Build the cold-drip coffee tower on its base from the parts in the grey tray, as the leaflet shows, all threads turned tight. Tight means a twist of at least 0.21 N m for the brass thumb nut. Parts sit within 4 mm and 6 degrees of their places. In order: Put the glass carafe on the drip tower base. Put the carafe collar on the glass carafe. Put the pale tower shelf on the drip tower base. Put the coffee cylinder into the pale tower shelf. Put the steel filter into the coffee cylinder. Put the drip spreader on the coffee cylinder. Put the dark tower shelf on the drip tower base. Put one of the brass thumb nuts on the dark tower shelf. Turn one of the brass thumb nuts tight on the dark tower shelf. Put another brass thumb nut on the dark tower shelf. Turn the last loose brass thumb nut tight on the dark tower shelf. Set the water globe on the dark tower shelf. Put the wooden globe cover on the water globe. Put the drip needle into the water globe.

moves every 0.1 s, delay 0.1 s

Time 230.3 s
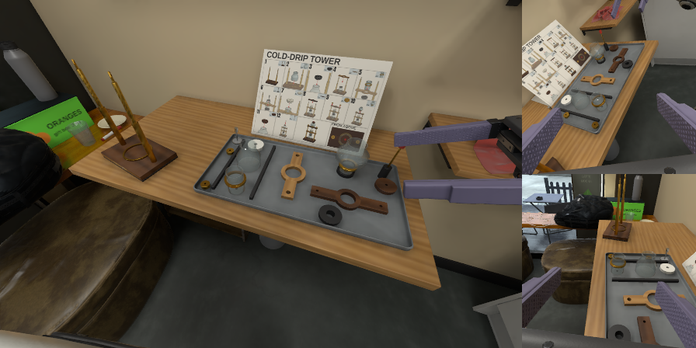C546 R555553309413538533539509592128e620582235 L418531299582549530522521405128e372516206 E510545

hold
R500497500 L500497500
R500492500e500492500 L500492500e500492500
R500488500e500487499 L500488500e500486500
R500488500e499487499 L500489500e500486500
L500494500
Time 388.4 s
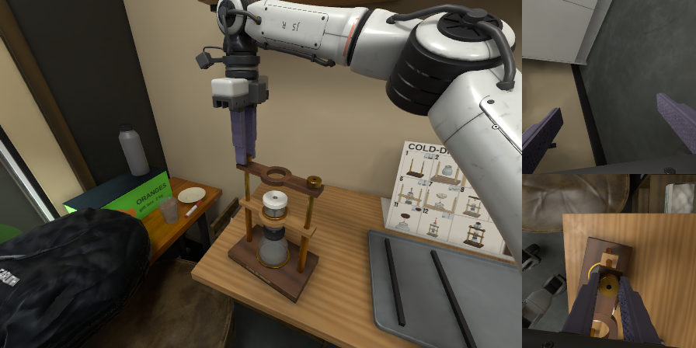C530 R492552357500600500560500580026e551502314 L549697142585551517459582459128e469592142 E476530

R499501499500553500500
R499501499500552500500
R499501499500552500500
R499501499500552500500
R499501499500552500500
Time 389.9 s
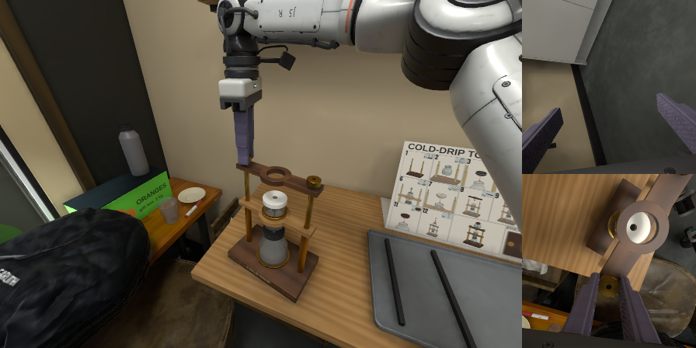C530 R492552357500600500476500403026e548494308 L549697143585551517459582460128e469592142 E476530

hold
R498501500500500500511
hold
hold
hold
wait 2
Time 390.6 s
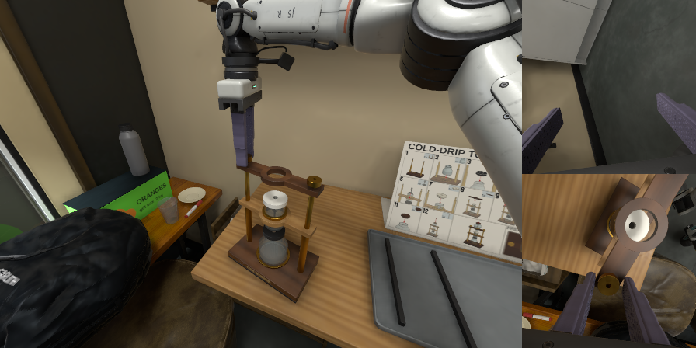C530 R491553357500600500474500403037e548494307 L549697143585550517459582460128e469592142 E476530

R501499500500487500500
R500499500500466500500
R500500500500451500500
R500501500500446500500
R500500500500446500500
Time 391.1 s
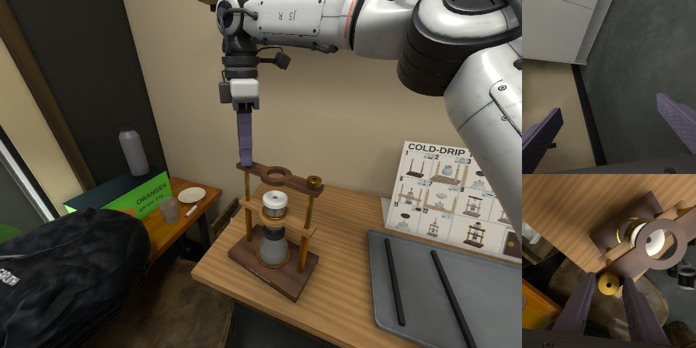C530 R491553357500600500518500402037e548496309 L549697143585550517459582460128e469592142 E476530

R500500500500446500500
R500500500500446500500e502504503
R500500500500446500500
R500500500500446500500
R500500500500446500500
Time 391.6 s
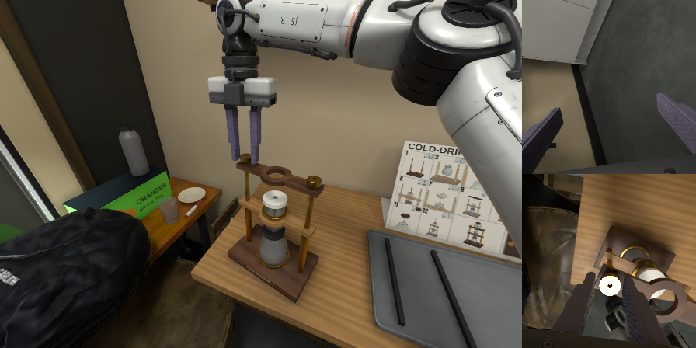C530 R491552357500600500593500464037e550499311 L549697143585551517459582460128e469592142 E476530

R500500500500446500500
R500500500500446500500
R500500500500446500500
R500500500500446500500e500503503
R500501500500446500500
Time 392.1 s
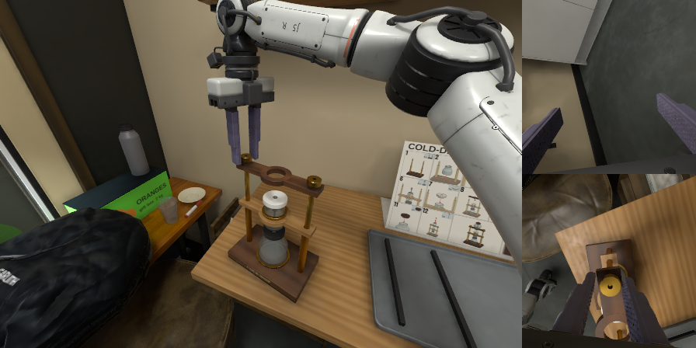C530 R491552357500600500579500561037e551503314 L549697143585551517459582460128e469592142 E476530

R500500500500446500500
R500500500500446500500
R500500500500446500500
R500500500500446499500
R500500500500446499500e498502501
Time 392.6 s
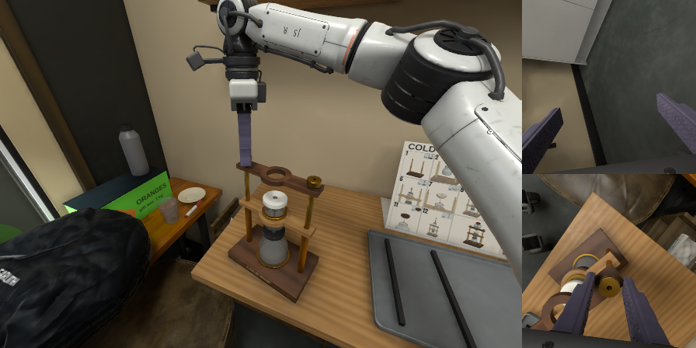C530 R491553357500600500489500599037e552506316 L549697143585551517459582459128e469592142 E476530

R500501500500446500500
R500500500500446500500
R500500500500446500500
R500500500500446500500
R500500500500446499500
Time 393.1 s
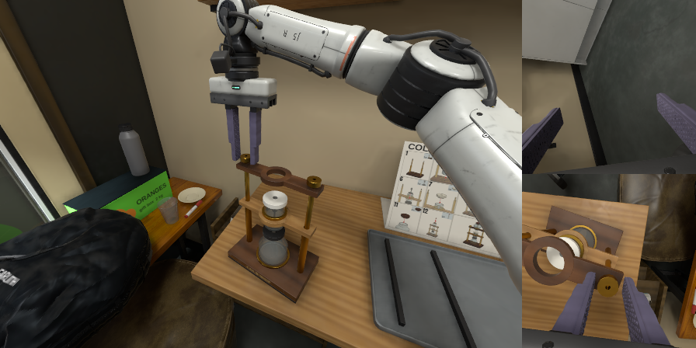C530 R491553357500600500410499543037e552508317 L549697143585551517459582459128e469592142 E476530

R500500500500446499500
R500500500500446500500e499501501
R501500500500446500500
R500500500500458500500
R500501500500480499500
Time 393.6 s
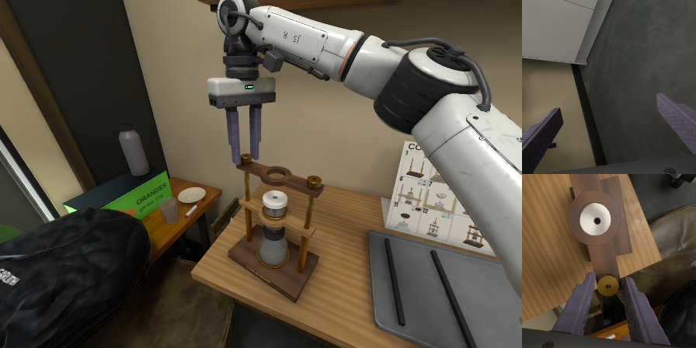C530 R492552357500600500421500439037e551510318 L549697143585551517459582460128e469592142 E476530

hold
hold
R500499500500501500463
hold
hold
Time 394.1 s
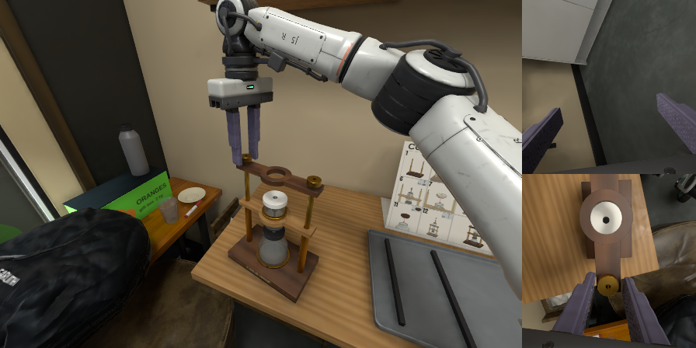C530 R492553357500600500427500431037e551510318 L549697143585551517459582460128e469592142 E476530

hold
hold
hold
R499500499500512500500
R499500499500533501500
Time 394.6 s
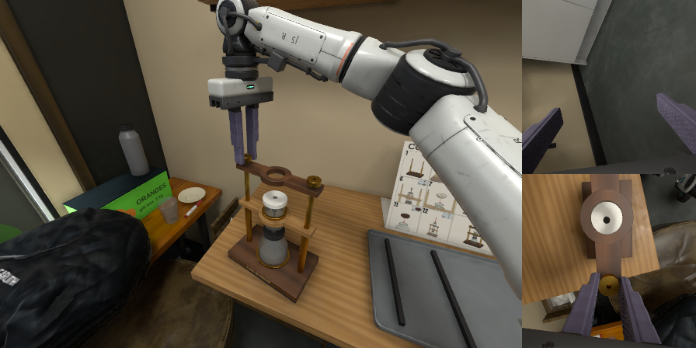C530 R492553357500600500425500433026e551510318 L549697142585551517459582459128e469592142 E476530

R499500499500549501500
R499500499500554500500
R499500499500554500500
R499500499500554501500e501494498
R499500499500554500500
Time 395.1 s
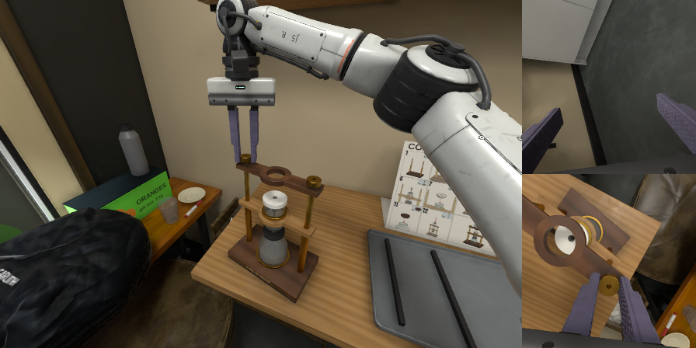C530 R492553357500600500402500519026e551509317 L549697142585551517459582459128e469592142 E476530

R499500499500554500500
R499500499500554501500
R499500499500554500500
R499500499500554500500e500493496
R498500499501554500500
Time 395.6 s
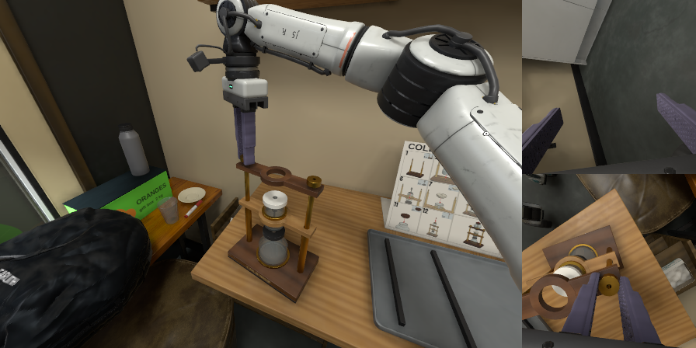C530 R492553357500600500456501590026e551507316 L549697142585551517459582459128e469592142 E476530

R498500499501554500500
R499500499500554500500
R499500500501554501500
R499500500501554500500
R499500500500554500500e498492495
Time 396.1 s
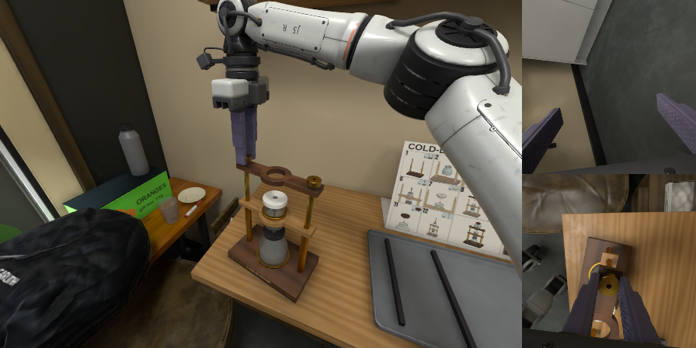C530 R492553357500600500562500579026e551504315 L549697143585551517459582460128e469592142 E476530

R499500500500554500500
R499500500501554500500
R499500500501554500500
R499500500500554500500
R499500500500554500500
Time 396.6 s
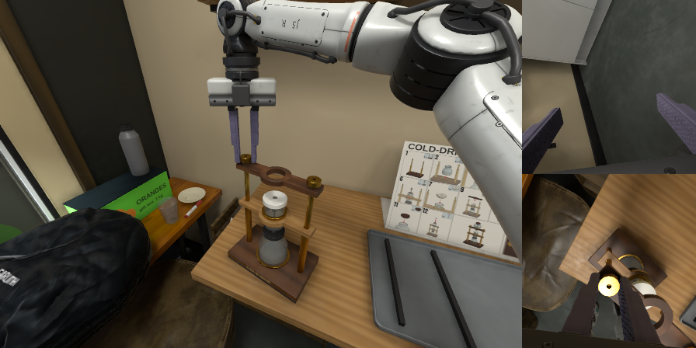C530 R492553357500600500599500489026e550501312 L549697142585551517459582459128e469592142 E476530

R499500500500554500500
R499500500500554500500
R499500500500554500500e497491493
R499500500500554500500
R499499499500554500500
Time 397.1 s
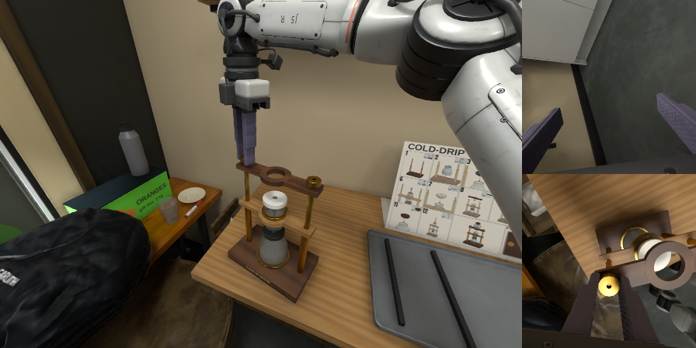C530 R492553357500600500542500409026e549498310 L549697142585551517459582460128e469592142 E476530

R499499499500554500500
R499499499500542500500
R499499499500520500500
R499499499500505500500
hold
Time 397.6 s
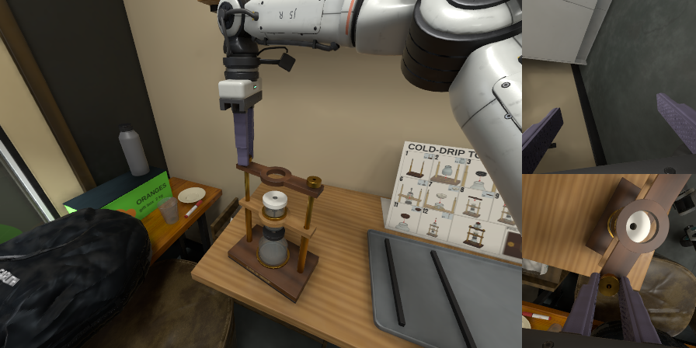C530 R492553357500600500475500403026e548495308 L549697143585551517459582459128e469592142 E476530

hold
R499499499500499500511
hold
hold
hold
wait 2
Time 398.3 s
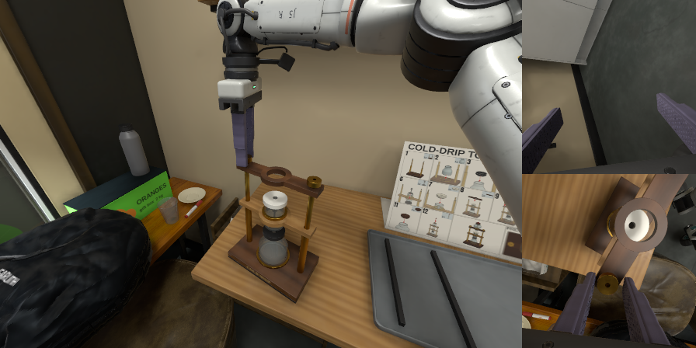C530 R491553356500600500475500403037e548495308 L549697143585550517459582460128e469592142 E476530

R500500501500488500500
R500500500500466500500
R501501500500451500500
R501501500500447500500
R500500501500446500500
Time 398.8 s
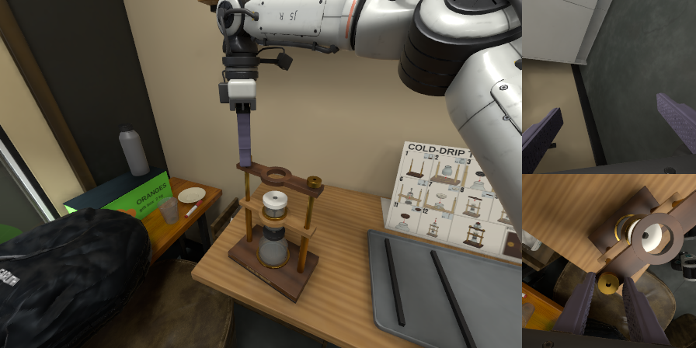C530 R492553357500600500518500402037e549496309 L549697143585551517459582460128e469592142 E476530

R500500500500446500500e501504503
R500500500500446500500
R500500500501446500500
R500500500500446500500
R500500500500446500500
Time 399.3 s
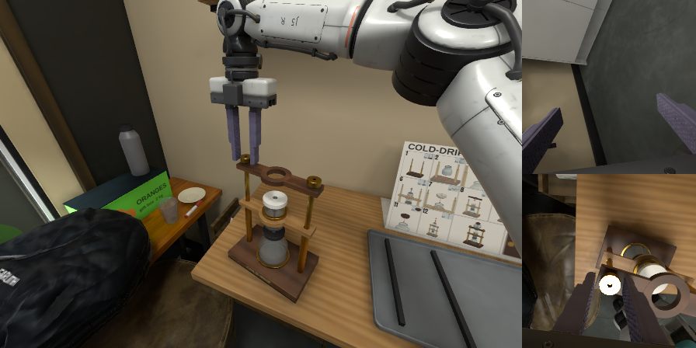C530 R491553357500600500593500464037e550499312 L549697143585550517459582460128e469592142 E476530

R500500500500446500500
R500500500500446500500
R500500500500446500500
R500501500500446500500e500503502
R500501500500446500500
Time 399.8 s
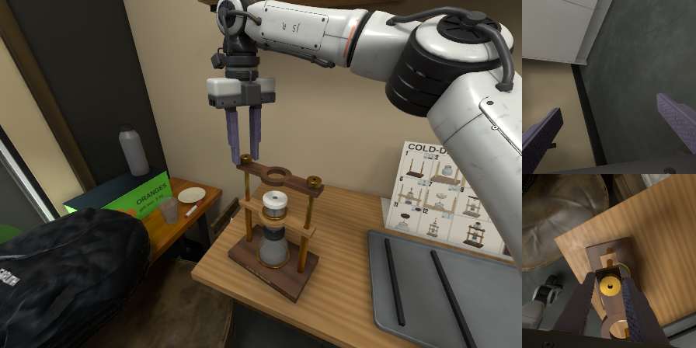C530 R491553357500600500585500552037e551503314 L549697143585551517459582460128e469592142 E476530

R500499500500446500500
R500500500500446500500
R500500500500446500500
R500500500500446500500
R500500500500446500500
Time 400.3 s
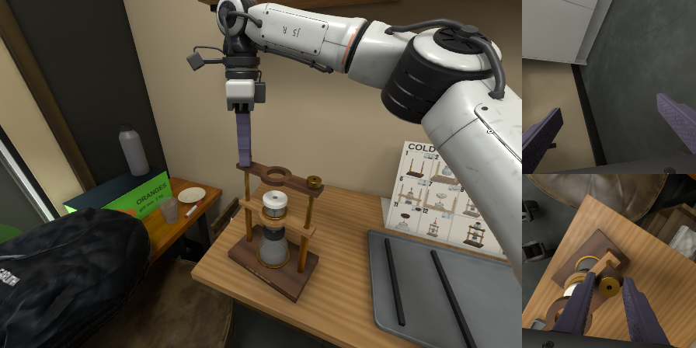C530 R491553357500600500489500599037e551506316 L549697142585551517459582460128e469592142 E476530

R500501500500446500500
R500500500500446499500e499501500
R500500500500446499500
R500500500500446500500
R500500500500446500500
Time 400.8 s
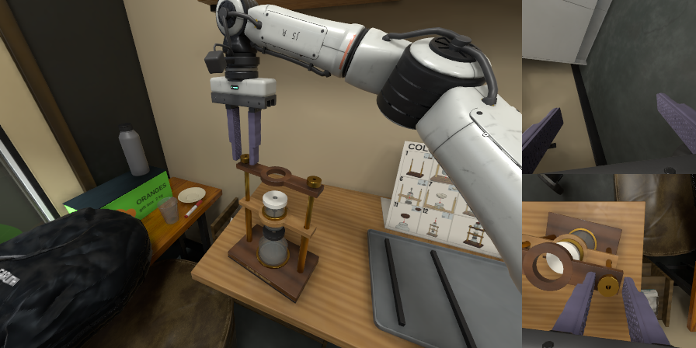C530 R491553357500600500410500543037e551508317 L549697142585551517459582460128e469592142 E476530

R500500500500446500500
R500500500500446500500
R500500500500446499500
R500500500500458499500
R500500500500480500500
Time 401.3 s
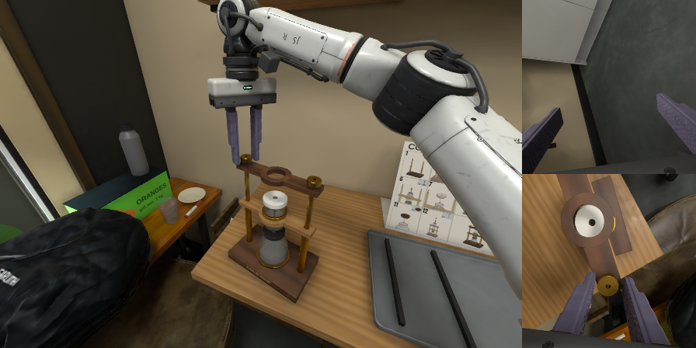C530 R492553357500600500416500445037e551511318 L549697143585551517459582460128e469592142 E476530

hold
R500500500500500500500
R500500500500500500463
hold
R500500500
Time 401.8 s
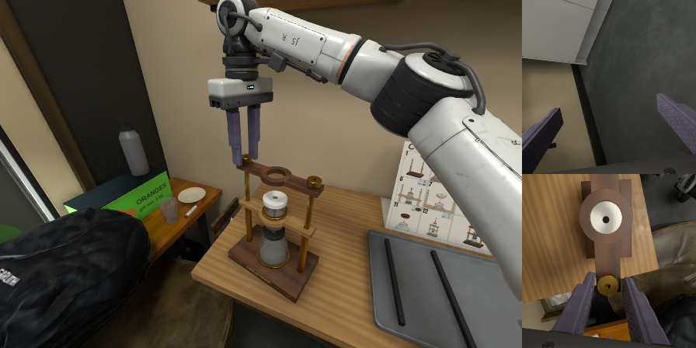C530 R492553357500600500428500431037e551511318 L549697143585550517459582460128e469592142 E476530

hold
hold
hold
R499500499500512500500
R499500499500534500500e501495497
R499500499500549500500
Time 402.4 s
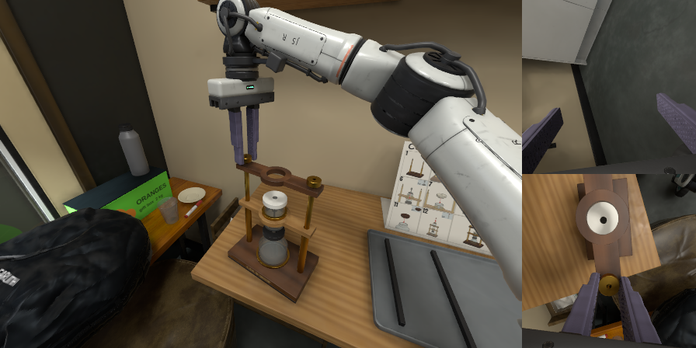C530 R492553357500600500418500442026e551511318 L549697142585551517459582459128e469592142 E476530

R499500499500554500500
R499500499500554500500
R499500499500554500500
R499500499500554500500
R499500499500554500500e500493497
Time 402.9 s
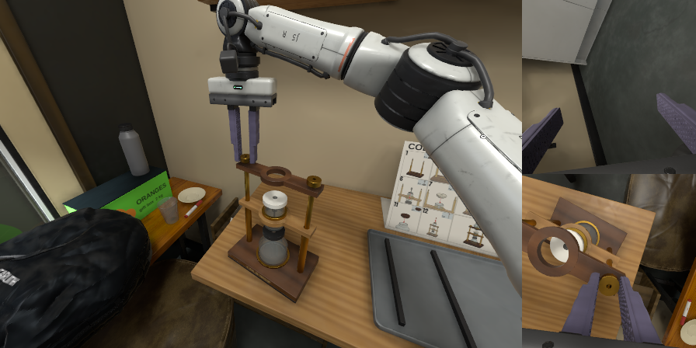C530 R492553357500600500404500529026e551509317 L549697142585551517459582459128e469592142 E476530

R499500499500554500500
R499500499500554500500
R499500499500554500500
R499500499500554500500
R499500499500554500500
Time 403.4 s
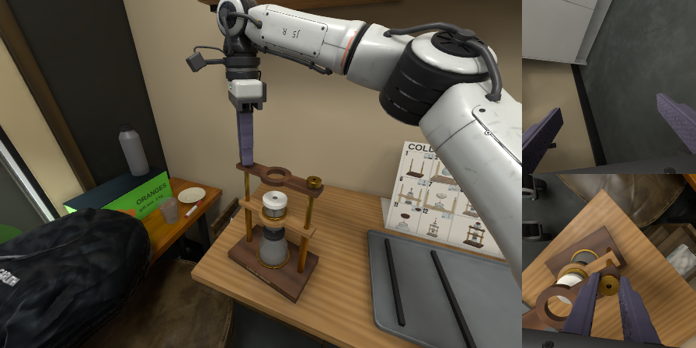C530 R492553357500600500484500599026e551506316 L549697142585551517459582459128e469593142 E476530

R499500499501554500500e499493496
R499500499501554500500
R499500500500554500500
R499500500500554500500
R499500500501554500500
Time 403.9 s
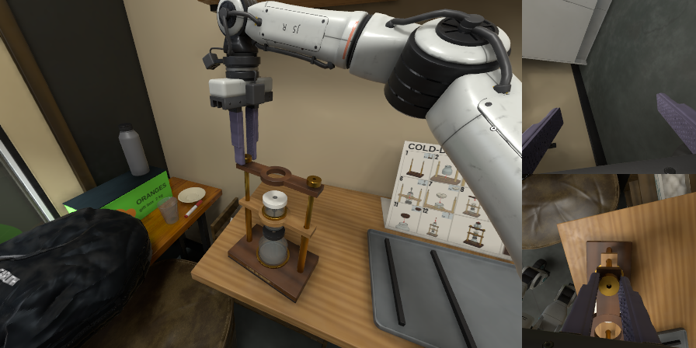C530 R492553357500600500576500565026e551503314 L549697143585551517459582460128e469592142 E476530

R499500500500554500500e499492495
R499499500500554500500
R499499500500554500500
R499499500500554500500
R499499500500555500500
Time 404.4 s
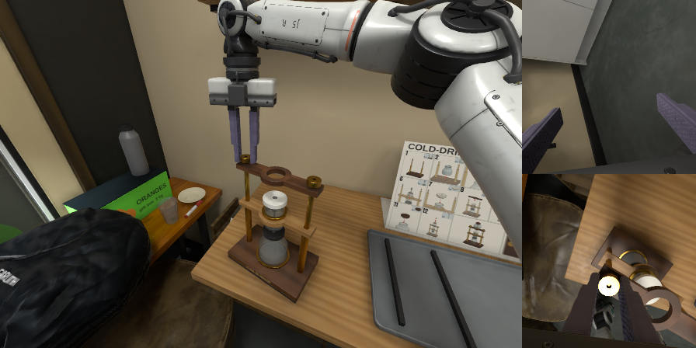C530 R492553357500600500595500469026e550500312 L549697142585551517459582459128e469592142 E476530

R499499500500555500500
R499499500500554500500
R499499499500554500500e495491493
R499499499500554500500
R499499499500554500500
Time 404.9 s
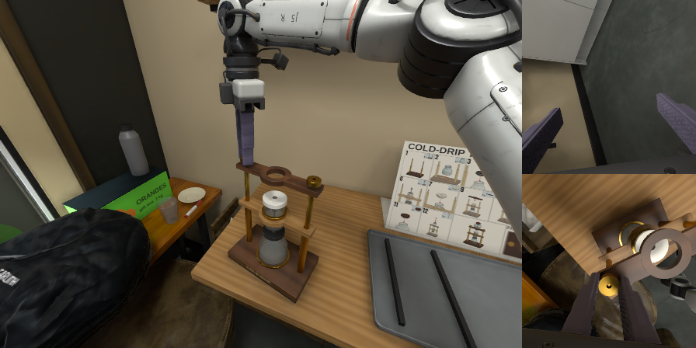C530 R492553357500600500522500403026e549497310 L549697143585551517459582459128e469592142 E476530

R499499499500542500500
R499499499500520500500
hold
hold
R499499499500499500511
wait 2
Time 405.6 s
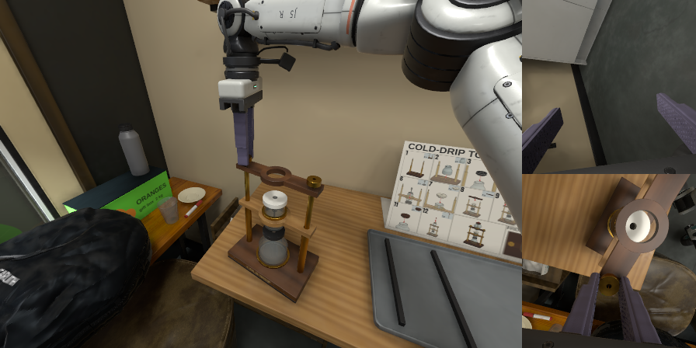C530 R492553357500600500474500403026e548495308 L549697142585551517459582459128e469592142 E476530

hold
R500500500500496500500
R501500501500477500500
R501500501500457499500
R500501500500448499500
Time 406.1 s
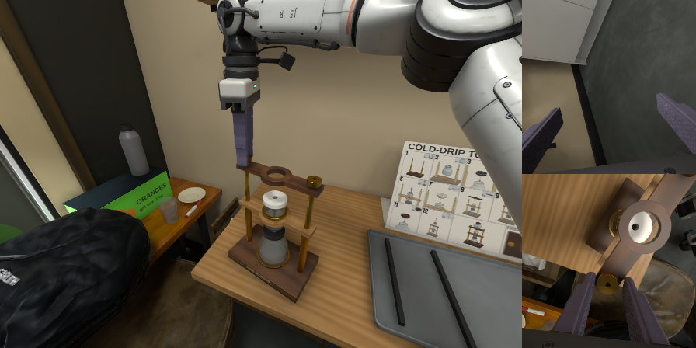C530 R491552357500600500489500401037e549495308 L549697143585551517459582460128e469592142 E476530

R500501500500446500500
R500500500500446500500
R500500500500446500500e502504503
R500500500500446500500
R500500500500446500500
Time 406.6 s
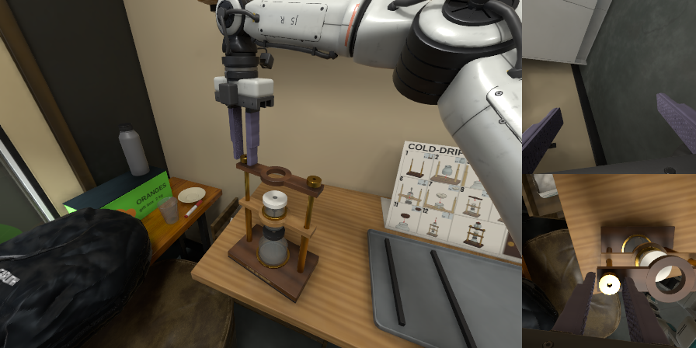C530 R491553357500600500571500430037e550499311 L549697143585551517459582460128e469592142 E476530

R500500500500446500500
R500500500500446500500
R500500500500446500500
R500500500500446500500
R500500500500446500500e500503502
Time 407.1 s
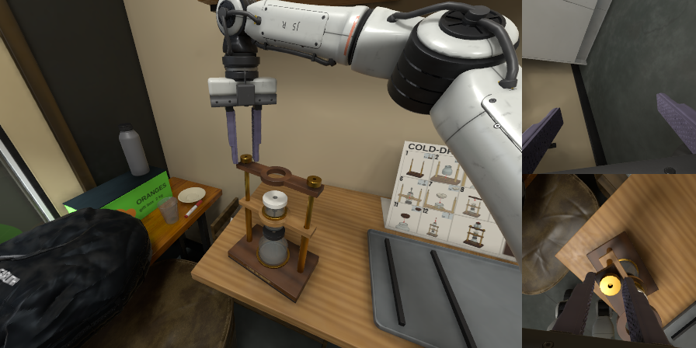C530 R491553357500600500597500524037e551502314 L549697143585551517459582460128e469592142 E476530

R500500500500446500500
R500500500500446500500
R500500500500446500500
R500500500500446500500
R500500500500446499500
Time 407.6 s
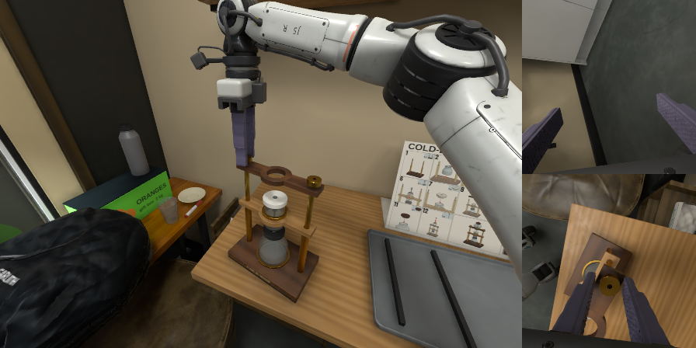C530 R492552357500600500520500598037e551505315 L549697143585551517459582460128e469592142 E476530

R500500500500446499500
R499501500500446500500e500502502
R500500500500446500500
R501500500500446500500
R500500500500446500500
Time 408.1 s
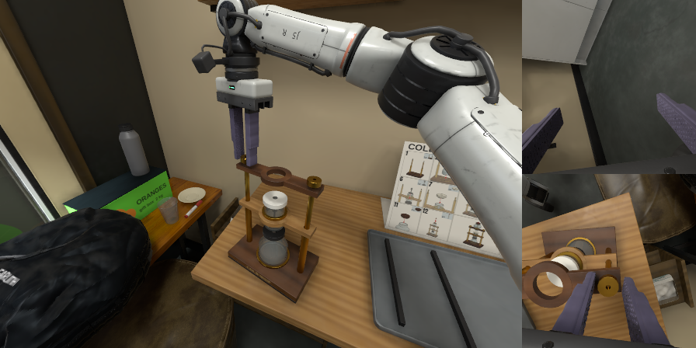C530 R491553357500600500427500568037e551507317 L549697142585551517459582459128e469592142 E476530

R500500500500446499500
R500500500500446499500
R500500500499446500500
R500500500500446500500
R500500500500450500500e500500500
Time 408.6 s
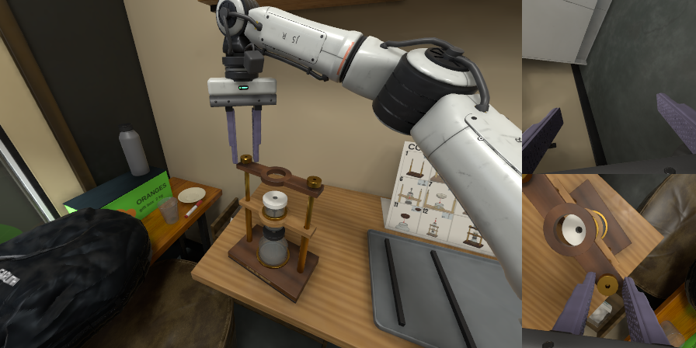C530 R492553357500600500404500473037e551510318 L549697143585550517459582460128e469592142 E476530

R500500500500469500500
R500500500500489500500
hold
R500500500500500500463
hold
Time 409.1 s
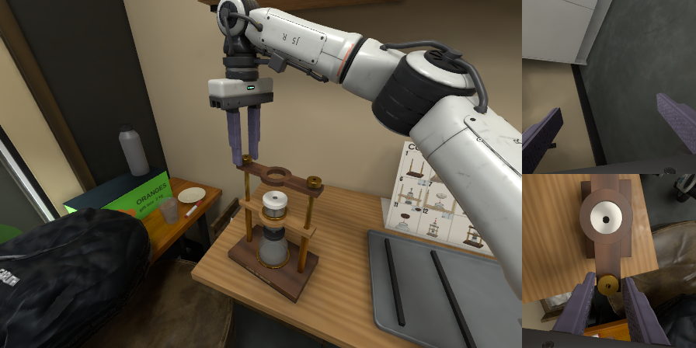C530 R492553357500600500427500431037e551511318 L549697142585551517459582459128e469592142 E476530

hold
hold
hold
hold
R499500499500504500500
R499500499500523500500
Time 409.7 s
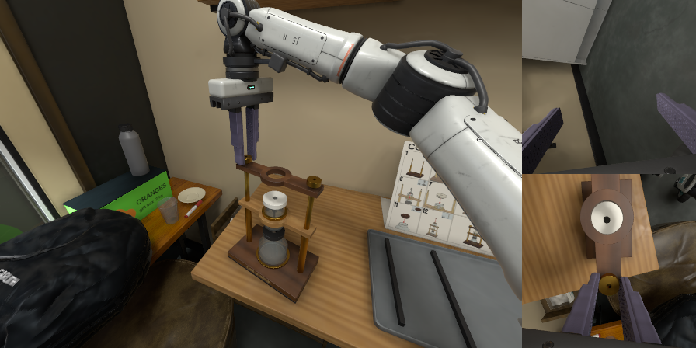C530 R492553357500600500427500432026e551511318 L549697142585551517459582459128e469592142 E476530

R499500499500543500500
R499500499500552500500
R499500499500554500500
R499500499500554500500
R499500499500554500500
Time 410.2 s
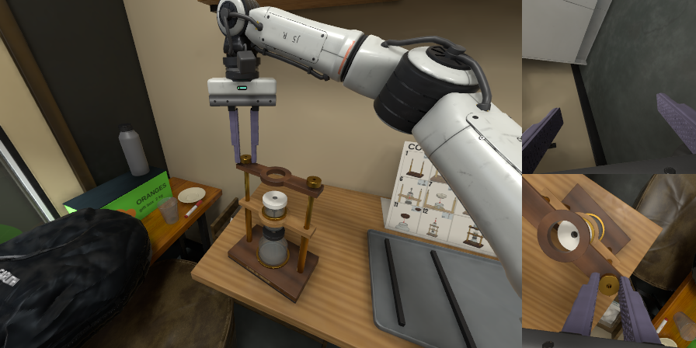C530 R492553357500600500400500498026e551510318 L549697142585551517459582459128e469592142 E476530

R499500499500554500500e499493496
R499500499500554500500
R499500499500554500500
R499500499500554500500
R499500499500554500500
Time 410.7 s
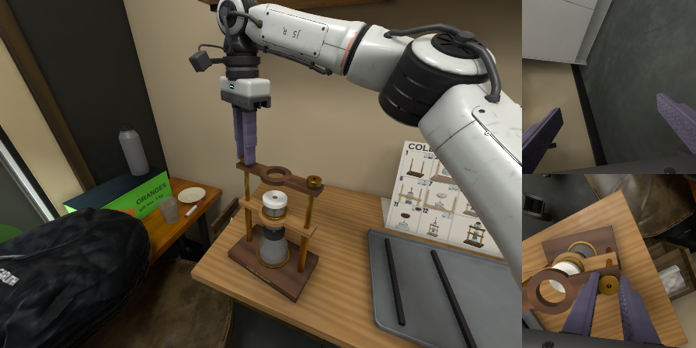C530 R492553357500600500455500589026e551507316 L549697143585551517459582459128e469592142 E476530

R498500499500554500500
R498500499500554500500
R499500499500554500500e500492496
R499500500500554500500
R499500500500554500500
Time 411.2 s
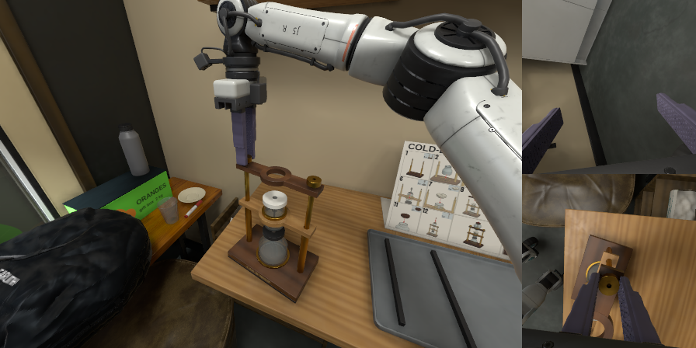C530 R492553357500600500553500585026e551504315 L549697142585551517459582459128e469592142 E476530

R499499500500554500500
R499499500500554500500
R499499500501554500500
R499499500501555500500
R499499500500554500500e497492494
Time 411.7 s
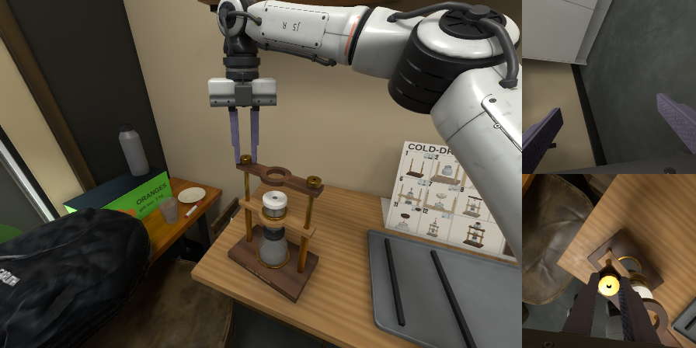C530 R492553357500600500600500499026e551502313 L549697143585551517459582459128e469592142 E476530

R499499500500554500500
R499499500500554500500
R499499500500554500500
R499499500500554500500
R499499500500554500500
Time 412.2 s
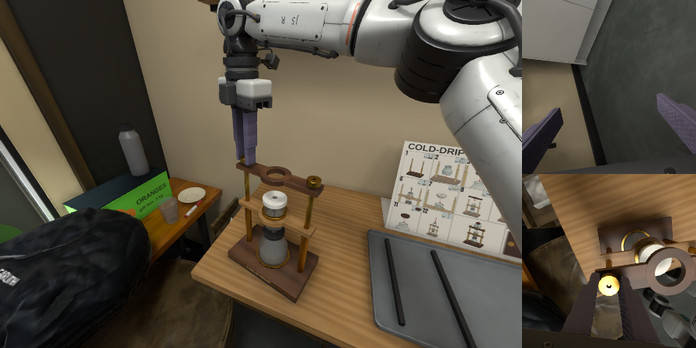C530 R492553357500600500551500414026e550498311 L549697143585551517459582460128e469592142 E476530

R499499500500554500500e495491493
R499499499500551500500
R499499499500532500500
hold
R499499499500501500500
